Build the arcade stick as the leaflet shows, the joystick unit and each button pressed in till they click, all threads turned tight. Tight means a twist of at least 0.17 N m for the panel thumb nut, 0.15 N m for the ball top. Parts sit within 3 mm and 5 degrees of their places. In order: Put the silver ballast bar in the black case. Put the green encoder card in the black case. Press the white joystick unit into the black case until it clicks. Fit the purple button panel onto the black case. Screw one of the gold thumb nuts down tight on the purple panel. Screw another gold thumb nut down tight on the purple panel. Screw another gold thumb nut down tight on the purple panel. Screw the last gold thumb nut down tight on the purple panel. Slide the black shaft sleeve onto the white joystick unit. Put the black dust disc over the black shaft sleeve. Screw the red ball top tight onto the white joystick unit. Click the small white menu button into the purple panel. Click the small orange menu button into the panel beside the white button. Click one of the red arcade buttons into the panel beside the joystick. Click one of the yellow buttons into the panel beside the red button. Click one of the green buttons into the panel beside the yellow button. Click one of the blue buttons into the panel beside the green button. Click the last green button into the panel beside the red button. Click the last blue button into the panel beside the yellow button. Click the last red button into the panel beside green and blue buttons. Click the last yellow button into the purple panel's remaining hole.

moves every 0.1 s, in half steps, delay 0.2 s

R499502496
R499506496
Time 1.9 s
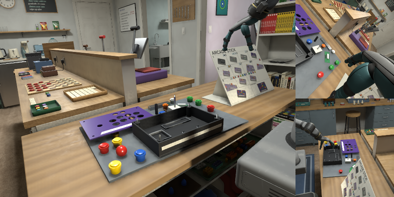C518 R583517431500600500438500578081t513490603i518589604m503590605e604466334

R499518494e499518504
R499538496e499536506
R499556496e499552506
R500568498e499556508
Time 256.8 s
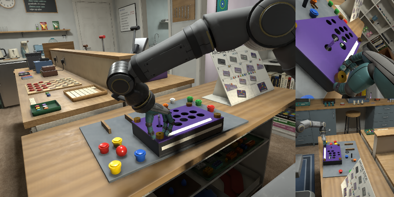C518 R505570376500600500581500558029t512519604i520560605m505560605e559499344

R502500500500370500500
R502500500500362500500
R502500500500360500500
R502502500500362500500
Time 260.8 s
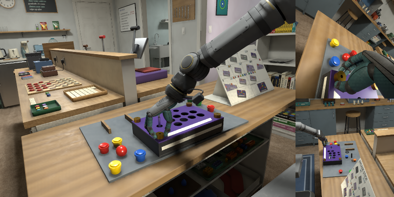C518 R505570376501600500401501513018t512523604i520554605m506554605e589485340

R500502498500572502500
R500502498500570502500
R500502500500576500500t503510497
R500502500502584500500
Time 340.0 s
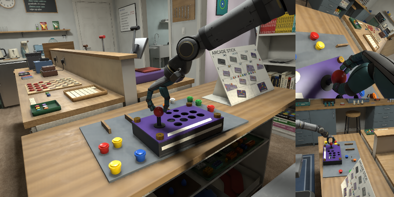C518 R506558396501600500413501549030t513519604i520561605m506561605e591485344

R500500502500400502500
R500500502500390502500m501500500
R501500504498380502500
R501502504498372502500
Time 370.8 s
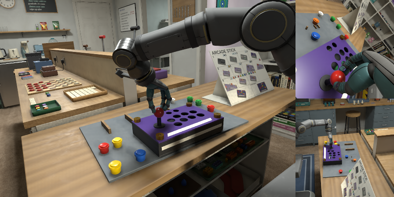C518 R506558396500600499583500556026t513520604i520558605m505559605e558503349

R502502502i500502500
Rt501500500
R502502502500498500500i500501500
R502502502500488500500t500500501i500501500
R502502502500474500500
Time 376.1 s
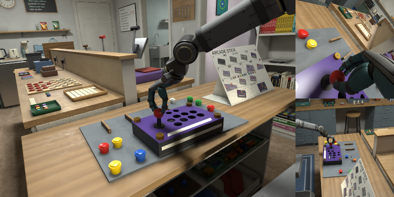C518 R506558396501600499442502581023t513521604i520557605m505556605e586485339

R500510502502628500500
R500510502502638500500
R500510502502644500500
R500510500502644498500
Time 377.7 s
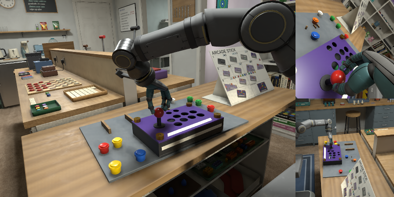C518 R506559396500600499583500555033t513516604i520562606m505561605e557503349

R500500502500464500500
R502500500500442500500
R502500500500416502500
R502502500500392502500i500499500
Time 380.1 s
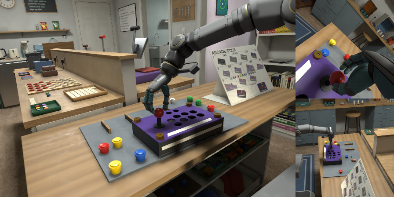C518 R506558396500600500414500449032t513517604i520561606m505562605e587494362

R504506501500416500500t500505500i500494500m500495500
R504506501500450498500t500502500i500498500m500495500
Rt500505499i499497499m500498499
Rt500507499i499496499
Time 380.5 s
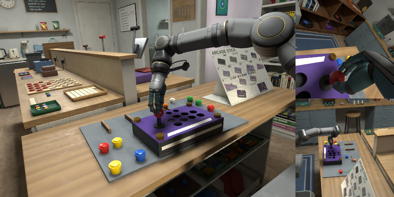C518 R506558396499600500457499410024t513520605i520557606m505557605e578507374

R502508502500504498500t500507498
R500512500500518498500m500498499
R500512500500536498500
R500512502502558500500m500497499
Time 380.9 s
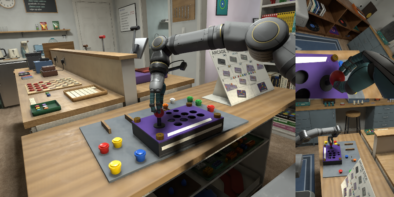C518 R506558396500600499461499408023t513521604i520556606m505557605e576510375

R502512502502582500500
R502510502500608498500
R502510502500626498500
R502510502500636498500
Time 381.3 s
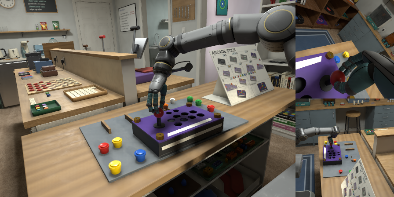C518 R506558396499600500430500428023t512521604i520556605m505557605e583501370

R502512502500634500500
R505512503500626500500
R505510503500614500500
R503510504500602500500
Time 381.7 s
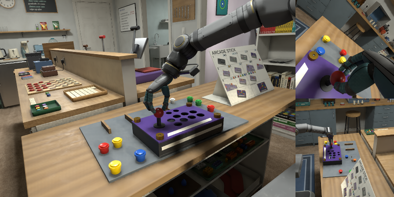C518 R506559396500600500400500490023t511521604i520556605m505557605e589489354

R502510502500594502500t503507499
R502510502500588502500
R502510502500586500500
R502510500500584500500
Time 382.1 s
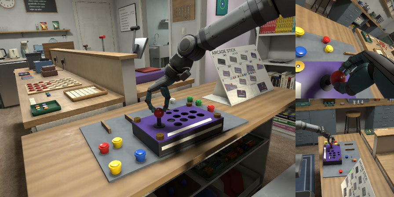C518 R506559396500600500407500536023t512521604i520556605m505557605e589486345

R502510500500584500500
R502510502500580500500
R500508502502568500500t501503500i500498500m500499500
R501506504502546500500t500499500i500499500m500499500
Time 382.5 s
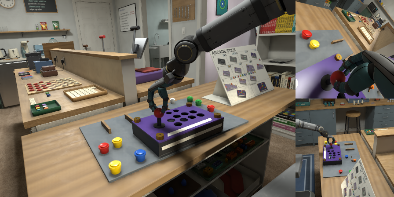C518 R506559396500600499432501573023t512521604i520556605m505557605e587485339

R500504502i500501500m500501500
R502504502t500498500i500502500m500502500
Rt501498500i500503500m500503500
R502504502500502502500i500503500m500503500
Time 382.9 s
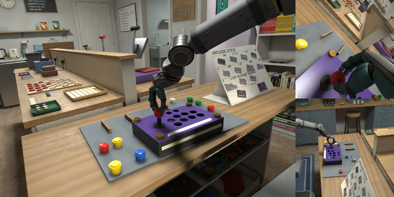C518 R506558396500600500451501587025t511519604i520556606m505558605e585485338

Rt500498500
R500502502t500499500i499502500m500501500
Rt501503500i500496499m500498500
R500504500t501505500i500494499m500496500
R500508500i500495500
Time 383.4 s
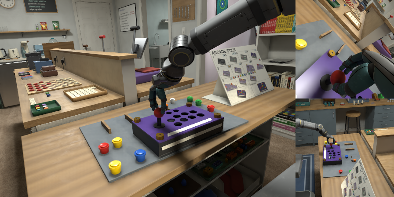C518 R506559396500600500452500588031t512517604i520560606m505561605e585485338

Rt500499500i500501500m500496500
Rt500505500i499498500m500499500
Rt501507498i499497499m500498499
R502508502t501508498i499496499
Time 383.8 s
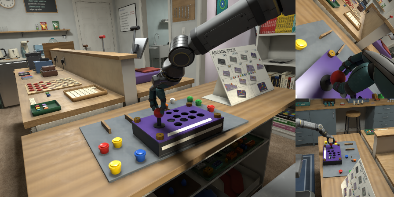C518 R506559396500600500452500588026t512519605i520557605m505558605e585485338

R502510502500506500500
R502514502500512500500t501506499
R500516502500522500500
R500518502500528498500
R502518502498534498500
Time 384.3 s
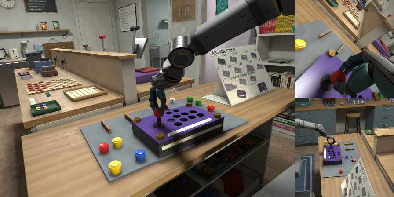C518 R506559396499600500455499589025t512520604i520557605m505558604e585485338

R502518502498540498500
R502516502498542498500
R502516502500544498500
R502516502500544498500
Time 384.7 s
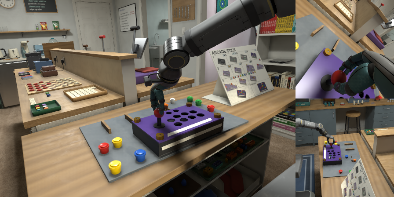C518 R506559396499600500474500597025t511520604i520557605m505558604e582486339

R502516502500546500500
R502516502500546500500
R502516502500546500500t504507499m500497500
R502516500498546498500
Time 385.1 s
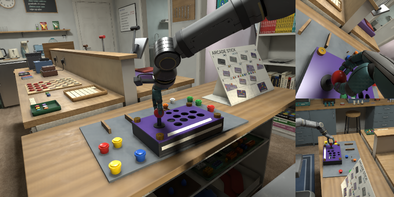C518 R506559396499600500498500600025t510520604i520557605m505558604e578488340

R502516500498546498500
R502516500498546498500
R502516502500546498500
R502516502500546498500t506507499
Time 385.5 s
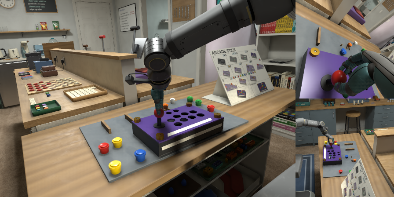C518 R506559396499600500519500598025t510520604i520557605m506558605e574489341

R502516502500544498500
R502516500498532498500
hold
hold
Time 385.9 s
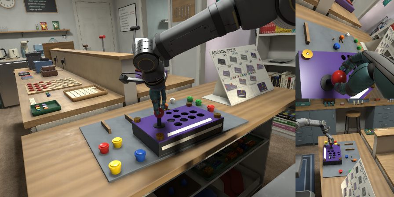C518 R506559396500600500543500590026t510520604i521557605m506559605e568493343

Rt507509499i499495499m499495499
R500512502500502500500t506511499i499493499
hold
Rt505513497i498492498m500495498
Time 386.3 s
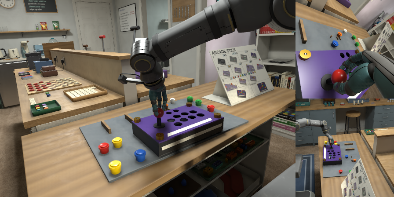C518 R506560396500600500546500589027t512519604i521558605m505558605e567494344

R500510502500508500500t505514497i498491498
R500510502500518500500t505515496m500494498
R500510502500528500500t505516496i499490498
R500510502498536498500t506517496m500493498
R500510502498540498500t507518495i498489497
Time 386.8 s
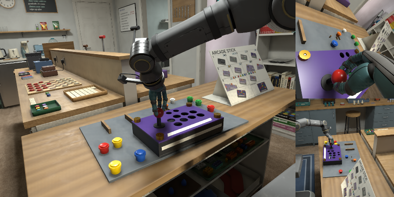C518 R506560396499600500550500587026t512519604i520558605m505558605e566495344

R502510502498540498500t508519495m500491497
R502510500500540500500t508520495i497489497m499491497
R502510500500540500500t509522494i498488497m499490497
R500510500500534500500
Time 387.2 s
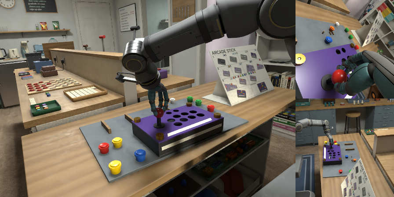C518 R506560396500600500566500575026t510519604i521557605m506558605e562498346

Rt510524492i498487496m500490496
hold
Rt511526492i497486496m499488496
hold
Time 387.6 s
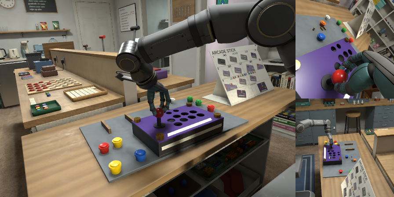C518 R506560396500600500577500564025t510520604i521557605m505558605e559501347

R502510502t511527490i497485495m499487495
Rt509521494i497488497m500490497
Rt503507499i499496499m500497499
R500508502t500499500i500501500m500501500
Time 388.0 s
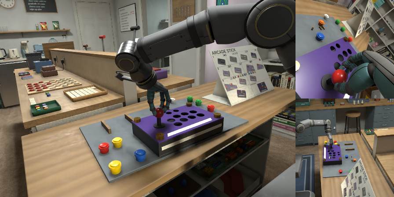C518 R506560396500600500577500563025t510520604i521557605m505558605e559501347

Rt500499500i500501500m500501500
Rt501498500i500502500m500502500
R502506502500502500500t501498500i500502500m500502500
R502504500t502495500i500506500m500506500
